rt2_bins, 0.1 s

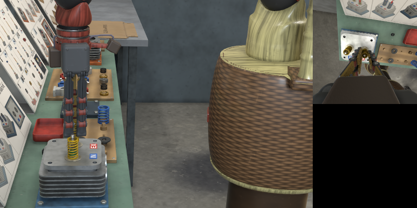R 481 457 131, 0 0 -100, 39 -92 0, 19. Camera 225 1397 534, 9 -94 -34, -99 -11 5

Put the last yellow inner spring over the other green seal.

0 128 128 126 128 128 128 224
